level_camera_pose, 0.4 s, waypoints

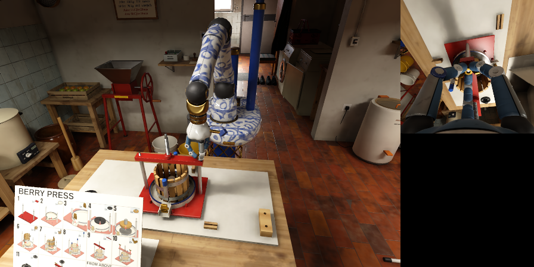R -18 511 684, 0 100 -1, -75 0 -66, 9, tips 0 -9 146, 11 6 146, -14 10 146. Base. Camera 1545, -2 52 86, 100 3 0
R496628421500600499425500434009t500500500i500500500m500500500 B500500500

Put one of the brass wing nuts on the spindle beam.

R496628421500600499418500443007t500500499i500501500m500501500
